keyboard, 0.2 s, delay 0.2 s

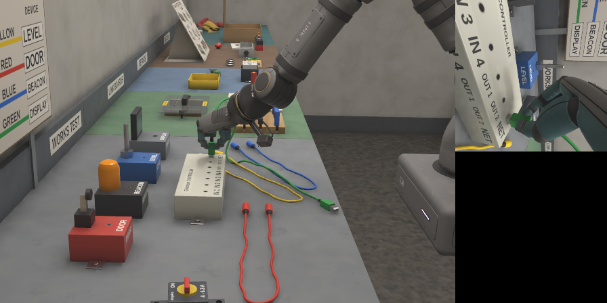R -29 355 1198, -7 76 65, -100 -8 -2, 2, tips 14 29 104, 14 48 106, 5 38 53. Base. Camera 1290, 0 29 96, 100 -1 0

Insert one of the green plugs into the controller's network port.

> f5 j2 x2
